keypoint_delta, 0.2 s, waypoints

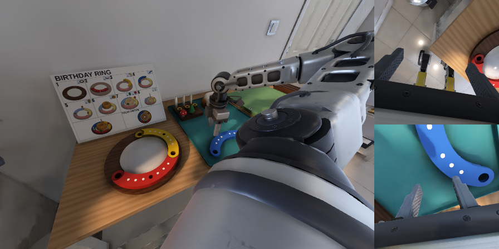R 117 372 416, -1 100 0, 23 0 -97, 54. L -399 203 88, 0 100 0, 58 0 81, 110. Base. Head -54 40. Camera 438, 0 64 77, 100 0 0

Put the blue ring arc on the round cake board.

R543506501490500496513500504 L500500500 B500500500
